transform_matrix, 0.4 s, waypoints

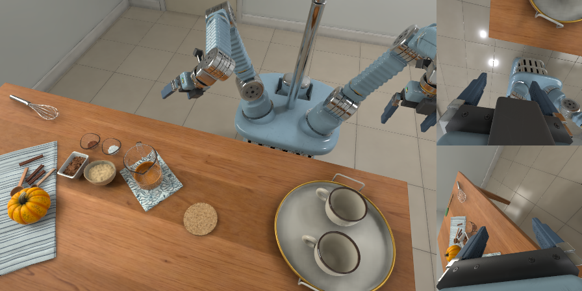R 400 -384 123, -3 -69 -72, -67 55 -50, 94. L 365 307 178, 0 0 -100, 0 -100 0, 94. Camera 995 -25 774, -54 -20 -82, -31 95 -2
right matrix: -0.741 -0.671 -0.026 0.400 -0.473 0.549 -0.689 -0.384 0.477 -0.499 -0.724 0.123; gripper: 0.094
left matrix: 1.000 0.000 -0.001 0.365 0.000 -1.000 -0.001 0.307 -0.001 0.001 -1.000 0.178; gripper: 0.094

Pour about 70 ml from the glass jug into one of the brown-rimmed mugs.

right matrix: -0.588 -0.805 0.078 0.442 -0.494 0.281 -0.823 -0.373 0.641 -0.523 -0.562 0.109; gripper: 0.083
left matrix: 1.000 0.000 -0.001 0.365 0.000 -1.000 0.000 0.307 -0.001 0.000 -1.000 0.178
